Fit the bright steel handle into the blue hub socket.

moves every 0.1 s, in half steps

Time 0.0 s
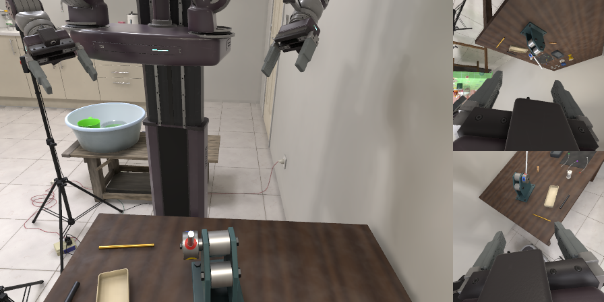C527 R415549422558564450427513433094e383444455 L536541433460568438563471428094e539436470

R498500500 L498498500
L494502494504512496500
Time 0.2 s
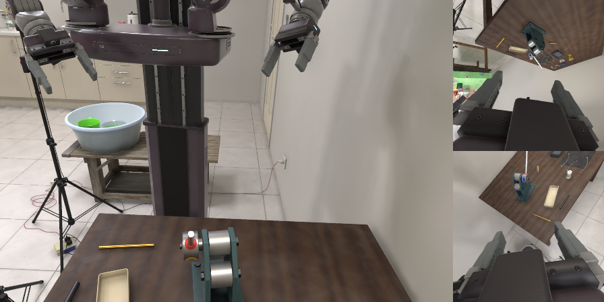C527 R415549422558564450427513433094e383444455 L536541433460568439562471427094e539436470

L487506483511530491500
L480514468519552481500
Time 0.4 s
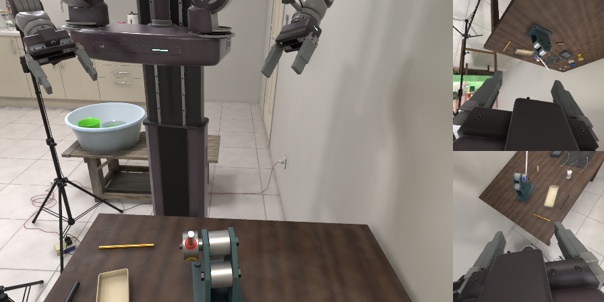C527 R415549423558564450427513433094e383444455 L534542431455573448550473418094e538435467

L475520456526572474500
L472524446527584466500
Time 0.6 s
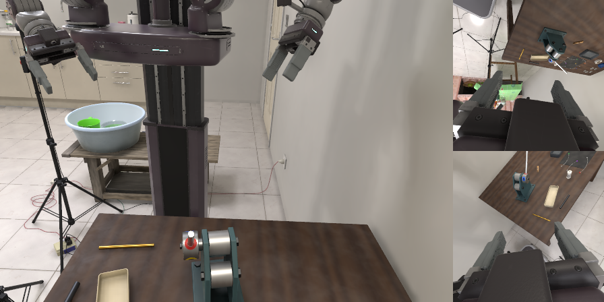C527 R415549422558564450427513433094e383444455 L532545426451582470521478405094e535434458

L475526438523586458500
L475526430518584453500
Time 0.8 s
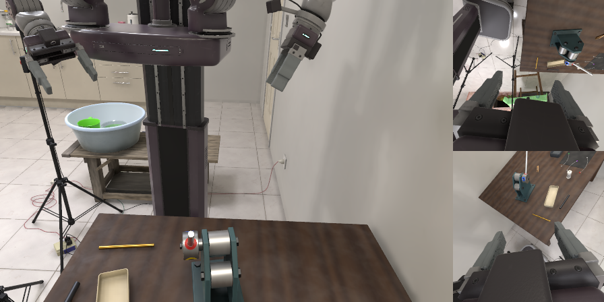C527 R415549422558565450427513433094e383444455 L530548419459591492488486402094e530434447

L474528420510584449500
R498498504 L473532406498582448500
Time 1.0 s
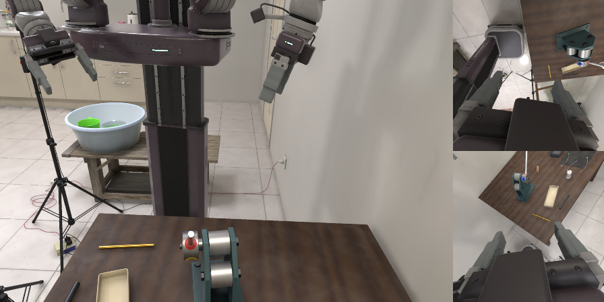C527 R415549422558565450427513433094e383444455 L528551413471596503463492407094e523435437

L468536391486580451500
L463540381473576460500
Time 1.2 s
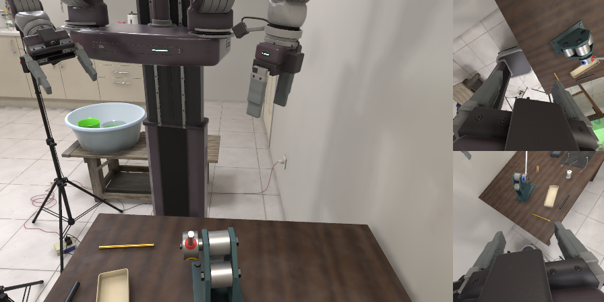C527 R415549422558565450427513433094e383443455 L524556398494600504431499427094e515437429

L457542376462570469460
L460538391462558479460
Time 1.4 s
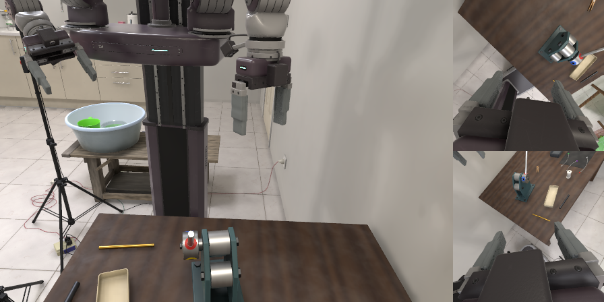C527 R415549422558565450427513433094e383443455 L520561384504600491415498447080e510440423

L470528419467542485460
L477522438471534488477
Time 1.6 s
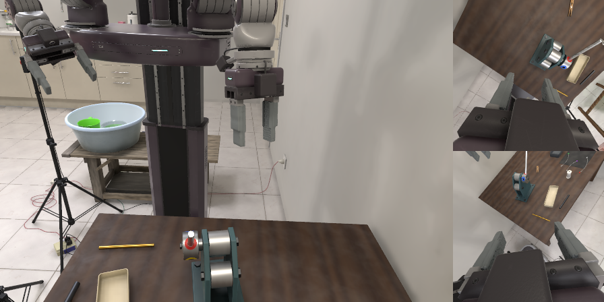C527 R415549422558565450427513433094e383443455 L517563376506598480408497460042e507444419

L478520444473530490500
L473526436471534490500
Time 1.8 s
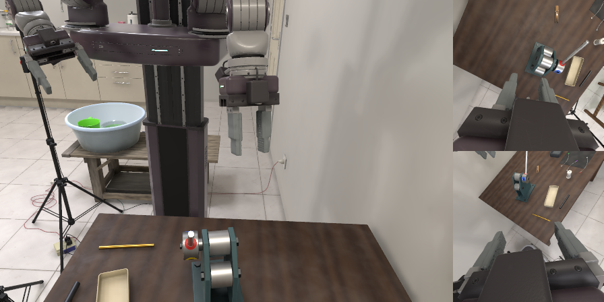C527 R415549422558565450427513433094e383443455 L515565371506596472405497468042e505446417

L462534421463544487500
L457540412459550489500
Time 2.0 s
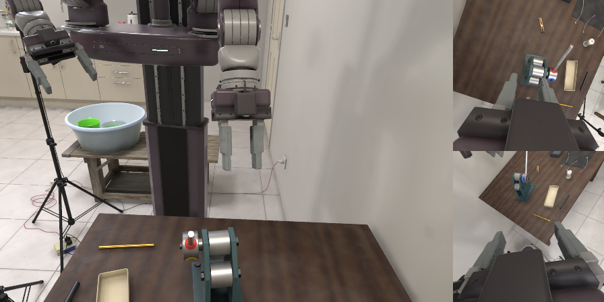C527 R415549422558564450427513433094e383443455 L511569363505591460401499484042e503452414

L462534427465544507500
L468526451476534526500
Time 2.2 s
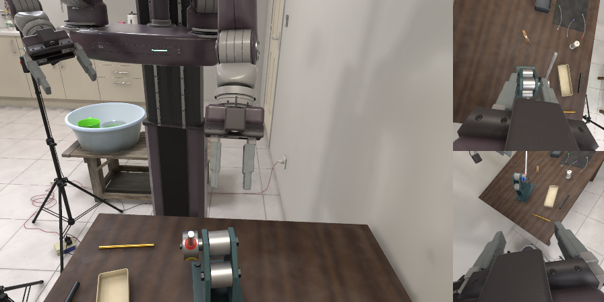C527 R415549422558564450427513433094e383443455 L505573353493584447400494504042e504458409

L471522466485528539500
L470520472491530541500
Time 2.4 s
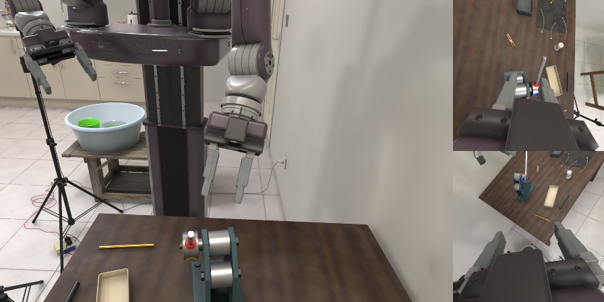C527 R415549422558564450427513433094e383443455 L501576349475580445403480515042e509463406

L472520476503538540500
L475520484515542533500
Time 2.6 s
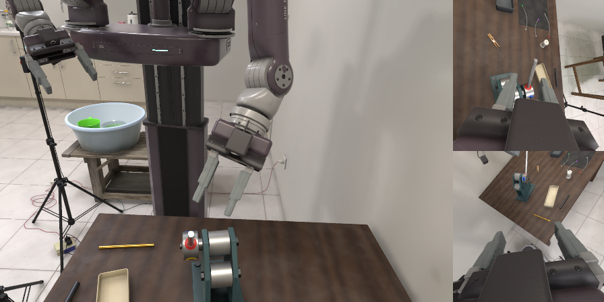C527 R415549422558564450427513433094e383443455 L497578346457576452410467529042e513469403

L484520495521538516500
L494514500518528503500
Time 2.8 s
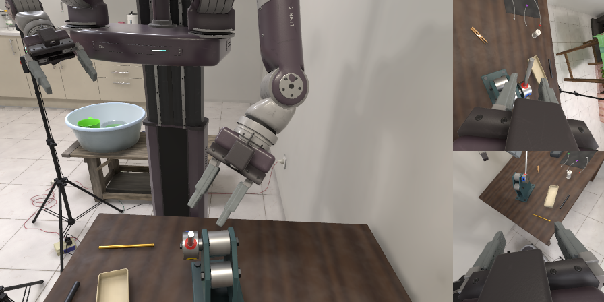C527 R415549422558565450427513433094e383443455 L496580345448578464416461537042e516474400

L500504502508514499500
hold
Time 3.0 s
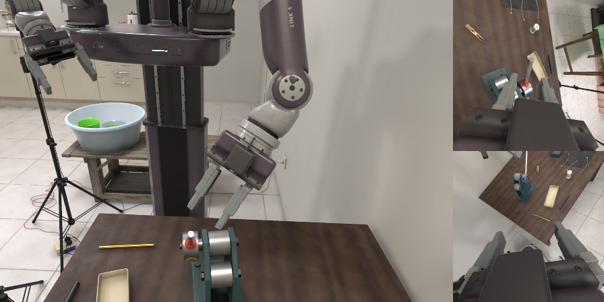C527 R415549422558565450427513433094e383443455 L496580345447579468417460540042e516476399

L502498504
hold
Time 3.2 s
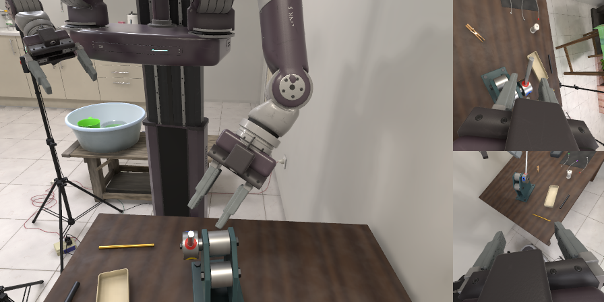C527 R415549422558564450427513433094e383443455 L496580346447579468417460540042e516476399

hold
hold
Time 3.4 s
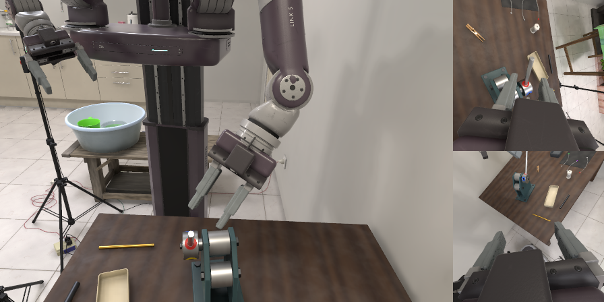C527 R415549422558564450427513433094e383443455 L496580345447579468417460539042e516476399

hold
L500496504
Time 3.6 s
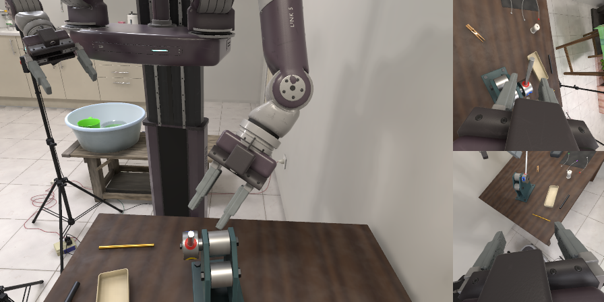C527 R415549422558565450427513433094e383443455 L496580345447579468417460539042e516476399

hold
hold
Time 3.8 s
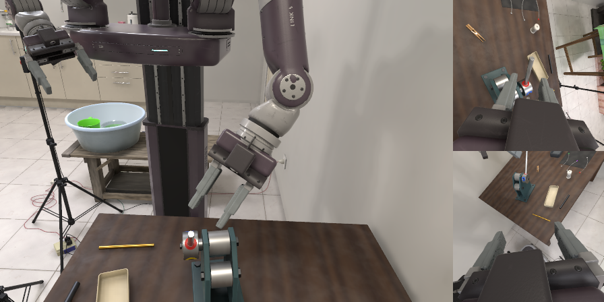C527 R415549422558564450427513433094e383443455 L496580346447579468417460539042e516475399

hold
L488516499
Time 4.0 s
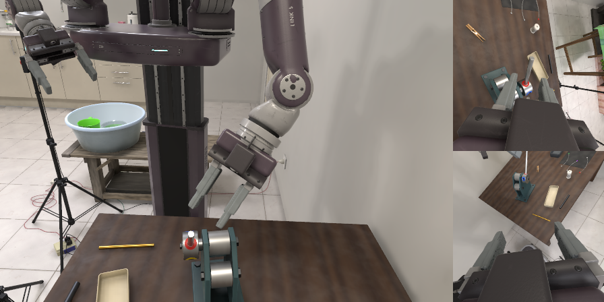C527 R415549422558564450427513433094e383443455 L496580345447579468417460539042e516475399

L478534494500500500492
L473542490
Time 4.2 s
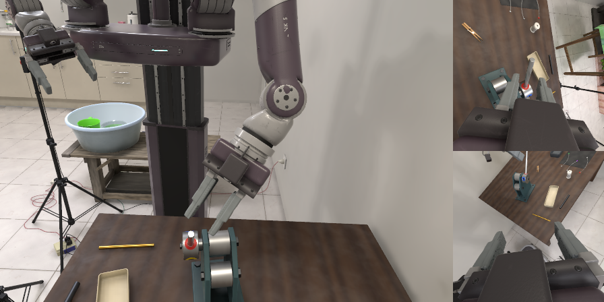C527 R415549422558564450427513433094e383443455 L494584345447579468417460539035e515479398

L473540488500500500493
L475534490
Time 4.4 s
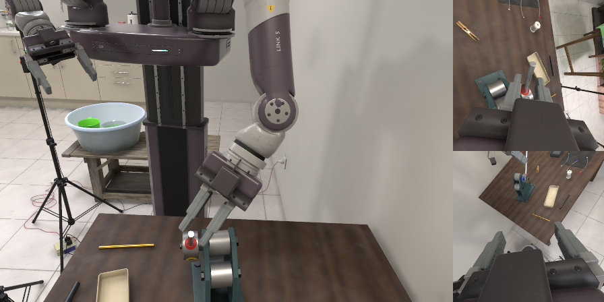C527 R415549422558565450427513433094e383443455 L491588343447579469417460539028e513483397

L481526492
L490512497
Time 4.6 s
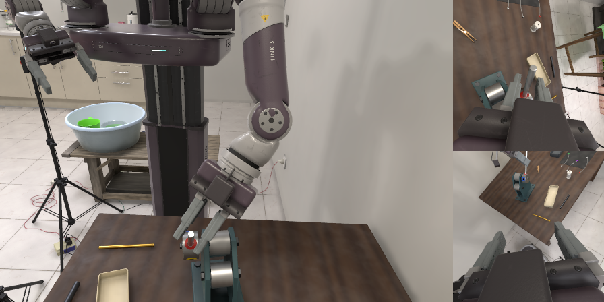C527 R415549422558565450427513433094e383443455 L488592342447579469417460539028e512486396

L496502500
hold
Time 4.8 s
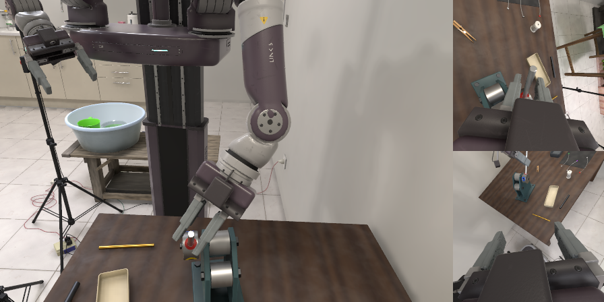C527 R415549422558564450427513433094e383443455 L488592342447579468417460539028e512487396

L500498502500500500472
hold
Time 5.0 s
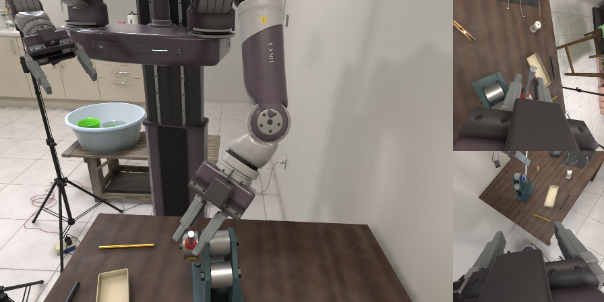C527 R415549422558564450427513433094e383443455 L488592342447579469417460539012e511487396

hold
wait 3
L500494500
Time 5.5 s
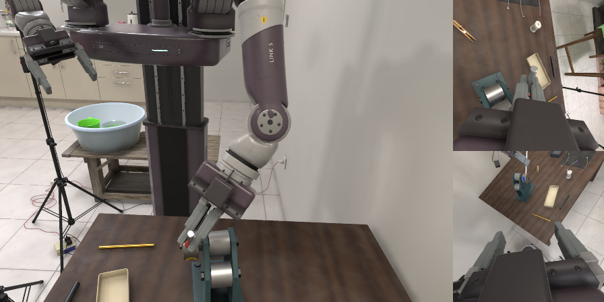C527 R415549422558564450427513433094e383443455 L488592342447579469417460539009e512487396

L498488496
L501480490
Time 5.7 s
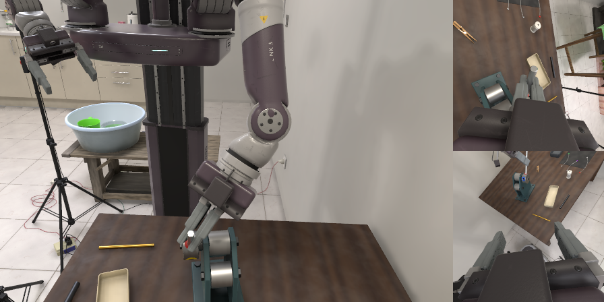C527 R415549422558564450427513433094e383443455 L489592342447579469417460539009e511487396

L501476486
L501474484
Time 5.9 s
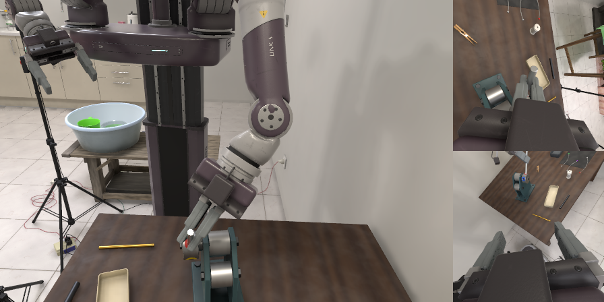C527 R415549422558565450427513433094e383443455 L489589340447579469417460539009e511485396

L501476488498500502500
L500478498490506503500
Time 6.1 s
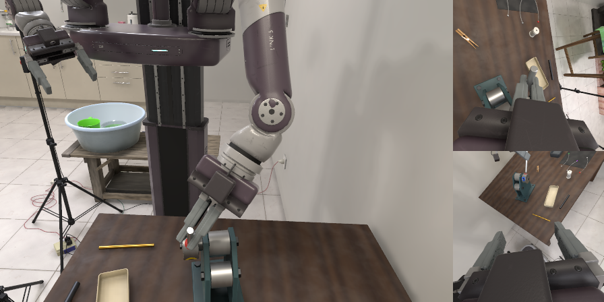C527 R415549422558564450427513433094e383443455 L489587338447579468417460540009e511485396

L499480510481514507500
L496480522471524512500
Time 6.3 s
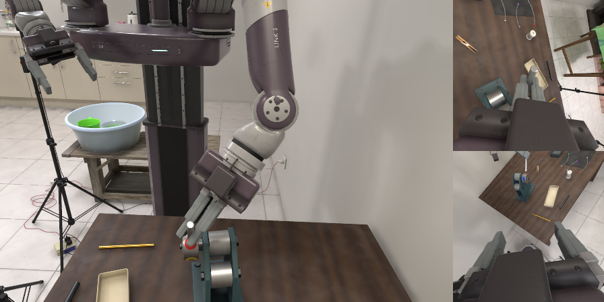C527 R415549422558564450427513433094e383443455 L489585339444575466420461546009e513484396

L494476530461534513500
L493474542449546514500
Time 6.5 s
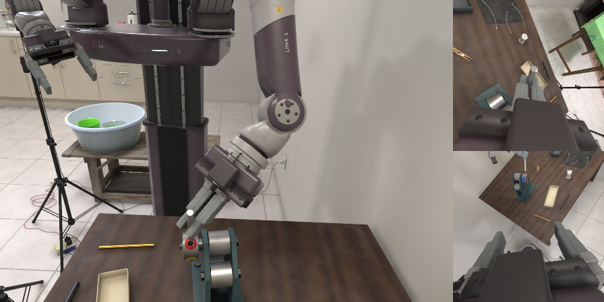C527 R415549422558564450427513433094e383443455 L488583341436568463428465560009e516484397

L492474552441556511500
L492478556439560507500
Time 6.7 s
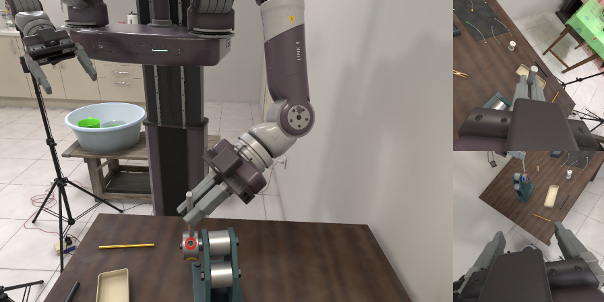C527 R415549422558564450427513433094e383443455 L487580346426557463443477579009e520486399

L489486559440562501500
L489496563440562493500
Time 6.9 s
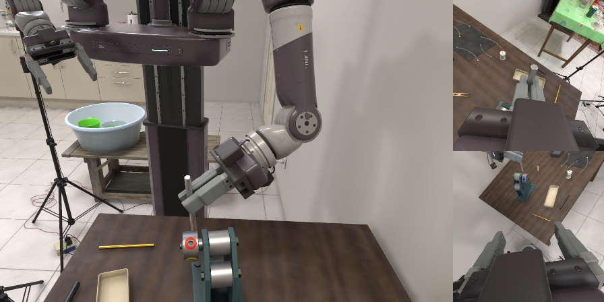C527 R415549422558564450427513433094e383443455 L487579350420550467457491590009e523489400

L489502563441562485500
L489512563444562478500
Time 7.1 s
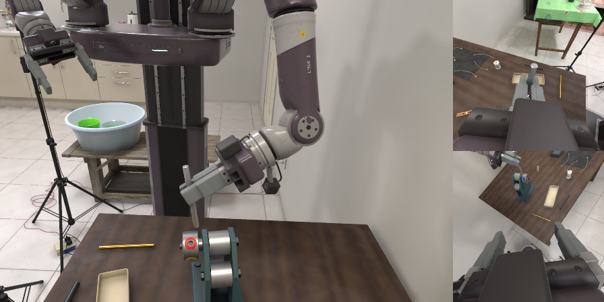C527 R415549422558565450427513433094e383444455 L486579358414546477483518597009e524490400

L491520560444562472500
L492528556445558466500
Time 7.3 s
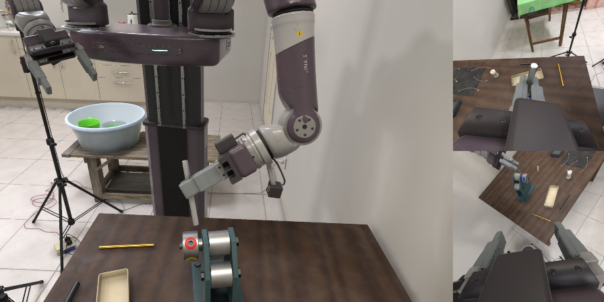C527 R415549422558564450427513433094e383444455 L485581364415550485507539592009e524489400

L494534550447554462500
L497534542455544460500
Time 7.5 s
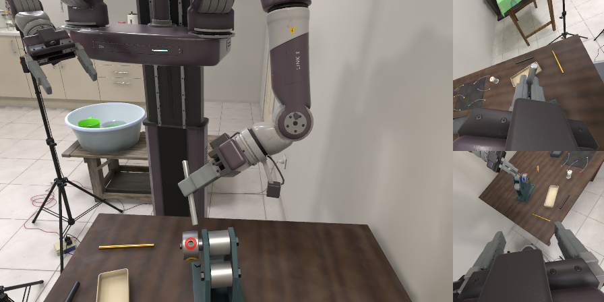C527 R415549422558565450427513433094e383444455 L484585369420559490530554579009e522486401

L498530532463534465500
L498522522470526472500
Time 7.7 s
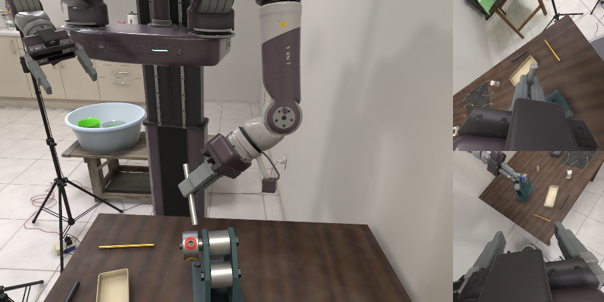C527 R415549422558564450427513433094e383444455 L484588373427567491546559566009e519484401

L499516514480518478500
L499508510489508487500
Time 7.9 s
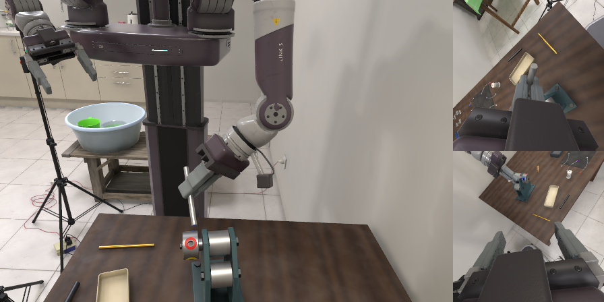C527 R415549422558564450427513433094e383443455 L484590374431571490554560559009e517482401

hold
hold
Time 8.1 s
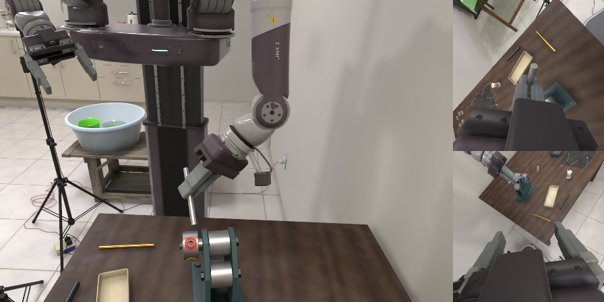C527 R415549422558564450427513433094e383443455 L484590375433574490557560556009e517482401

hold
L498498502506506504500
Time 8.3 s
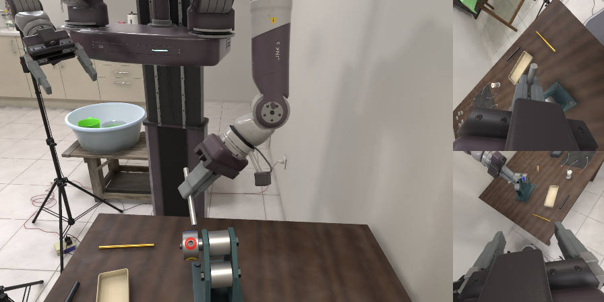C527 R415549422558564450427513433094e383443455 L484590375433573490557560556009e517482401

L496498504509510509500
L496500504509510511500
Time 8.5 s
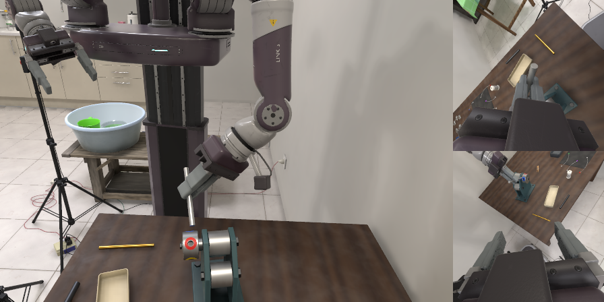C527 R415549422558564450427513433094e383443455 L484590375431572494558560556009e517483400

L496500506507508509500
hold
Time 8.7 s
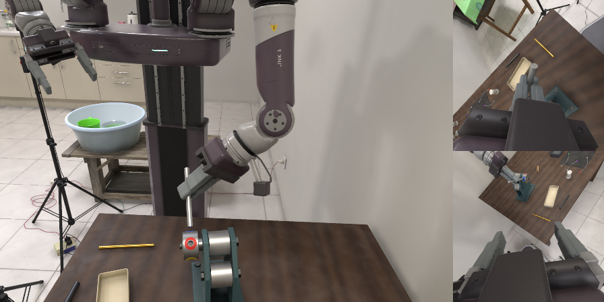C527 R415549422558565450427513433094e383443455 L483591375428569499557560556009e518486400

hold
L500496502500500500500
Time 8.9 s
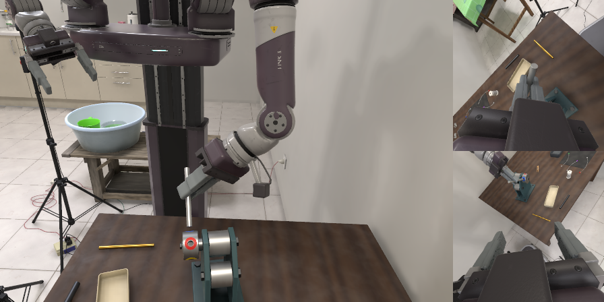C527 R415549422558565450427513433094e383443455 L483591375428569500557560556009e518486400

hold
L500498502
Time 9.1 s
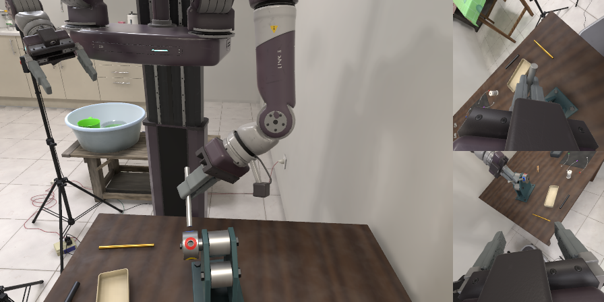C527 R415549422558564450427513433094e383443455 L483591375428569500557560556009e518486400

hold
L500502498
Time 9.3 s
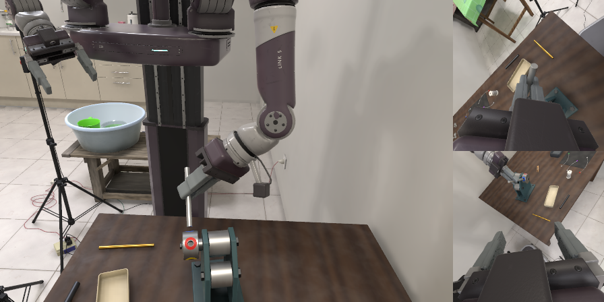C527 R415549422558564450427513433094e383443455 L483591375428569500557560556009e518486400

L500504496
L500504494
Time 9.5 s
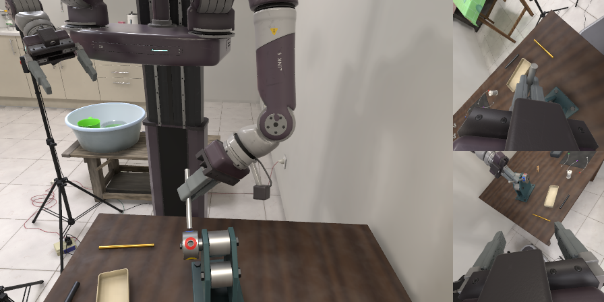C527 R415549422558564450427513433094e383443455 L483592374428569500557560556009e518487399

L501504492500500500500
L501504492
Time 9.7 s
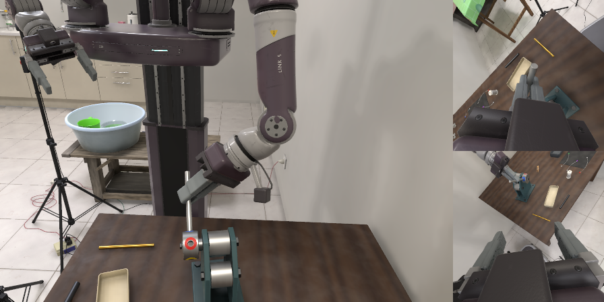C527 R415549422558564450427513433094e383443455 L484592373428569501557560556009e518488399

L500506494
L501506492
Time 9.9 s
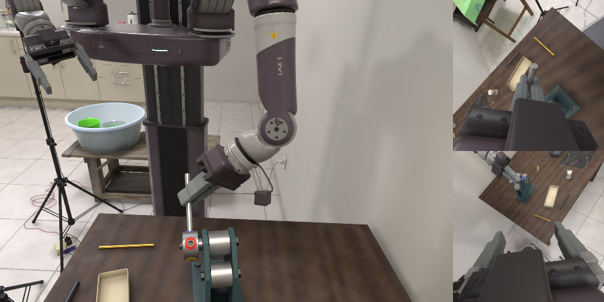C527 R415549422558564450427513433094e383443455 L484593372428569500557560556009e518489399

L500504494
L498504494
